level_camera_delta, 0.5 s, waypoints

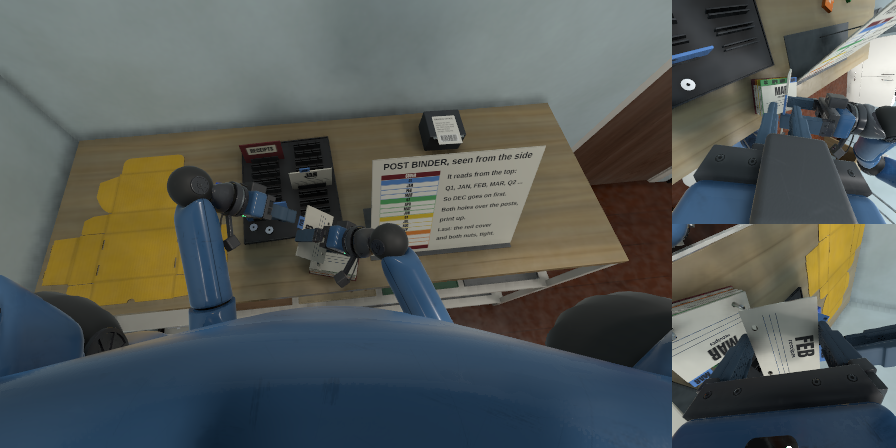R -51 711 270, -69 67 26, -69 -72 1, 89. L -115 638 306, 65 76 11, 74 -58 -33, 20. Base. Head 0 66. Camera 855, 0 91 41, 100 0 0

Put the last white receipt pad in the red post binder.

R519525512451558483490 L506526576518540531495 B500500500
